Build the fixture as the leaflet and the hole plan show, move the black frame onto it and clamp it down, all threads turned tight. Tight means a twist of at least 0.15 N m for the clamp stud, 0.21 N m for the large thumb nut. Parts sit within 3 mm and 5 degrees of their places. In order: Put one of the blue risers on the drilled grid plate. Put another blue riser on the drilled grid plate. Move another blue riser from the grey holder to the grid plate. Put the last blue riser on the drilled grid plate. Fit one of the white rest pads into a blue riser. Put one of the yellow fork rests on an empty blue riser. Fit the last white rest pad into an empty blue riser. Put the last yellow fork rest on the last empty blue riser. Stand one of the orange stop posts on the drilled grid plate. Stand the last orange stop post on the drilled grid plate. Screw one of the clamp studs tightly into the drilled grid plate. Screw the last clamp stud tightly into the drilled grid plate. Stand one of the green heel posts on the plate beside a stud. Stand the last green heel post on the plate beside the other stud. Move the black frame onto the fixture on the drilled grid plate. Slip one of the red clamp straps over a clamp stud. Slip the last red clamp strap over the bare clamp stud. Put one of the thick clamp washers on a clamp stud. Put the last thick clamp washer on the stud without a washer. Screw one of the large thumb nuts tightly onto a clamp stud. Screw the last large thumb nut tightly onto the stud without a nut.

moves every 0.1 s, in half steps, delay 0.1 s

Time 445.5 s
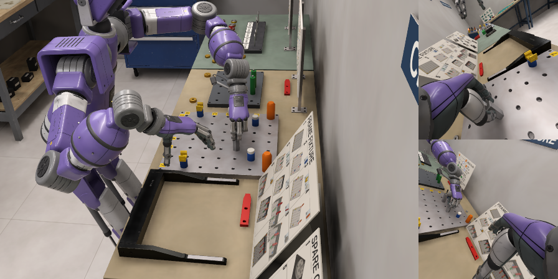C534 R474676492515598508588483543096t515488623i521606624m504606625r487607622e392681483 L508721579500600500500500600015t517468624i524438625m506438625r490460564e484648668

L500500500500538500500i497517494r500500497
L500498500500538500500t498471488m501513494
L499498498500538500500m501513494r500500497
L499498498500538500500t495472488r500500497
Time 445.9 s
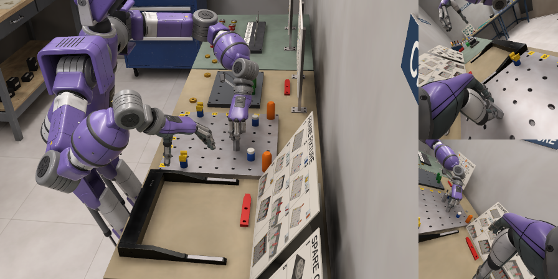C534 R474676492516598508588483543096t515488623i521606624m504606625r487607622e392681483 L509721579500600500528500596013t522467624i524438626m505440624r490460561e485655665

L497500499500538500500e505506469
L497500499500538500500t490472488i497518493r500499497
L496498500502538499500
L497498502503540501500t486472487m501510495
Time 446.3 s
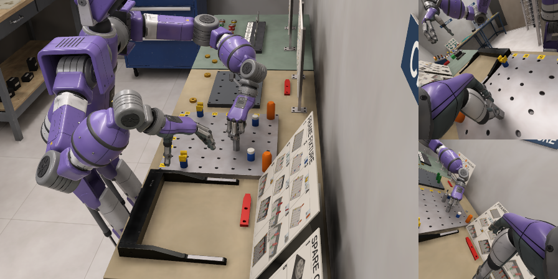C534 R474676492515599508588483543096t515488623i521606624m504606625r487607622e392681483 L509721579500600499553501585012t526466623i524437626m505442624r490459558e486657658

L497500502501542502500t484473487r500499499
L495498503500540500500t481473487i497520492
L496498505502526499500t491471488i497520493m500511495r500498499
hold
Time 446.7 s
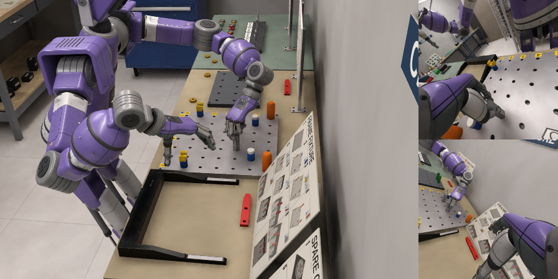C534 R474676492515599508588483543096t515488623i521606624m504606625r487607622e392681483 L509721578500600498573501568009t531465623i523437626m505444624r490458556e486659650

hold
Lt489473488i499522493m501511494
Lt493474489
Lt492483493i499515495m501505496r500501502
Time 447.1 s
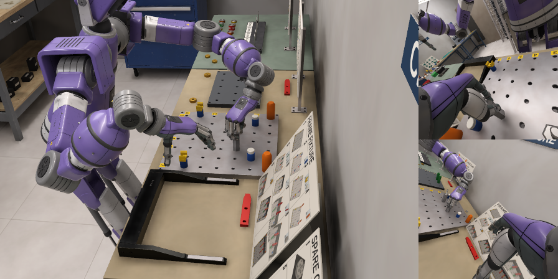C534 R474676492515598508588483543096t515488623i521606624m504606625r487607622e392681483 L509721578500600499575501566006t532462622i524437627m504445624r490457556e486659649

Lt489501500i497501498m501493500r500501505
Lt487517503i498492499m502484501r500503507
Lt486521503i499491499m502483502r500502507
Lt485521503i499491500m502485502r500501506
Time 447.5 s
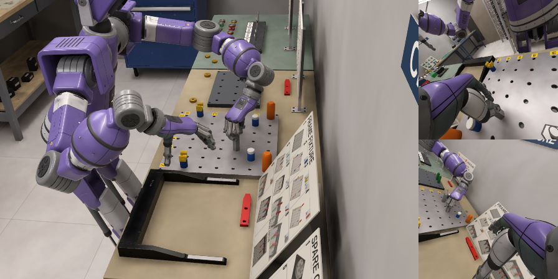C534 R474676492515598508588483543096t515488623i521606624m504606625r487607622e392681483 L508721579500600499575501566018t528467623i524434625m505435624r490459561e486659649

Lt488510500i499496500m501495500
Lt494501500m500499500r500500502
Lt498497500i500501500m500502500
hold
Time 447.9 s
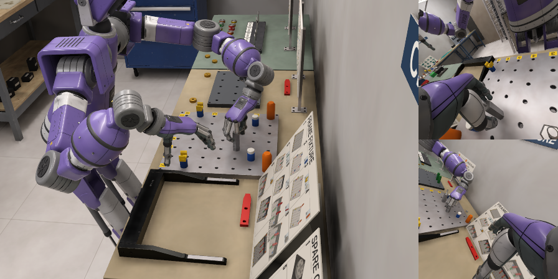C534 R474676492515598508588483543096t515488623i521606624m504606625r487607622e392681483 L509721579500600500575500566038t514481624i523428625m506427625r490460566e486659649

Lt501498500
hold
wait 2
L500496500
L500480500
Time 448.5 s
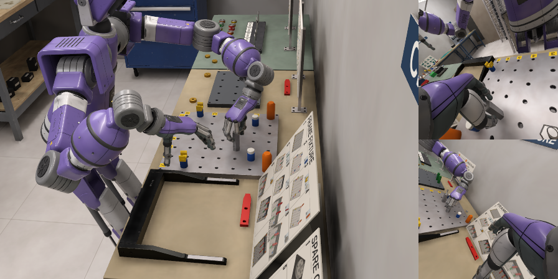C534 R474676492515598508588483543096t515488623i521606624m504606625r487607622e392681483 L509721579500600500575500566035t515478624i524428626m506428625r490460566e486659649

L500464500e503474505
L500450500500496500500
L500440504500490500500
L503432520501482502500
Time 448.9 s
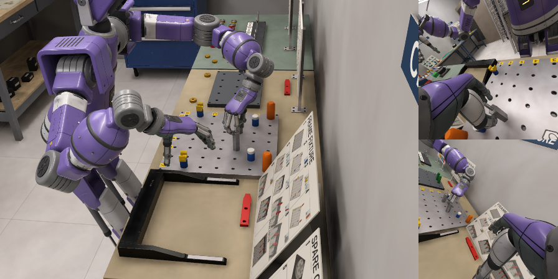C534 R474676492516598508588483543096t515488623i521606624m504606625r487607622e392681483 L509712579500600500574500568035t515478624i524428626m506428625r490460566e487654650

L509428541501476502500
L516452572500474500500e489468582
L524478596500474500500e480480594
L524490605498474501500e475492593
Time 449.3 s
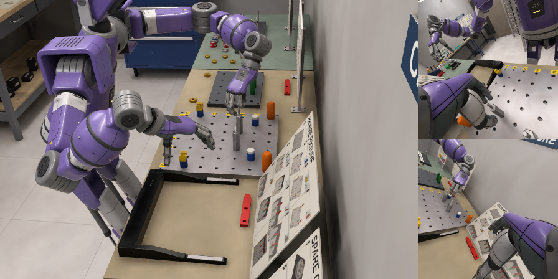C534 R474676492516598508588483543096t515488623i521606624m504606625r487607622e392681483 L511700591501600500560499580035t515478624i524428626m506428625r490460566e486647663

L524492607498474501500e468496590
L525494609501476502500e464496583
L523498606501476502500e464498571
L523502606500476500500e461500566
